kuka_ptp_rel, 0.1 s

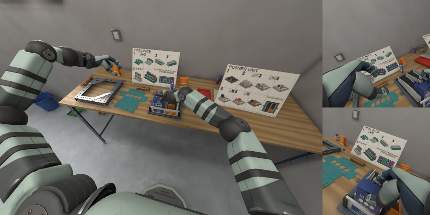R joints 84 0 98 60 43 27 -37, 628 152 132, 5 52 -85, 100 1 6, 23, tips 13 16 104, 20 51 106, 6 51 105, -8 36 47. L joints 115 70 92 80 58 -18 -57, 582 364 338, 21 -54 -82, -98 -6 -21, 39, tips 12 -14 105, 20 -65 105, 5 -66 105, -8 -34 55. Torso joints 767. Base. Camera 131 21 637, 64 15 -75, 23 -97 0

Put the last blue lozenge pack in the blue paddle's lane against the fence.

R: GRIP(16.2)
R: SET_thumb({thumb_x 0.0, thumb_y -7.6, thumb_z 1.0})
R: SET_index({index_x 0.5, index_y 4.0, index_z 1.0})
R: SET_middle({middle_x 0.4, middle_y 3.5, middle_z 1.0})
L: GRIP(38.9)
